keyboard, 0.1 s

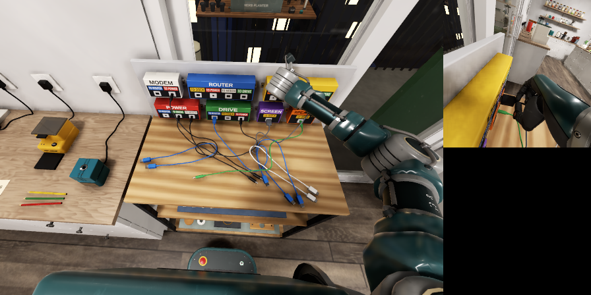R 317 488 489, 23 91 35, 97 -17 -19, 0, tips 13 38 107, 19 53 109, 7 46 62, -10 43 55, -22 42 51. Base. Head 3 57. Camera 666, 0 84 54, 100 0 0

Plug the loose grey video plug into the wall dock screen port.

> d1 w2
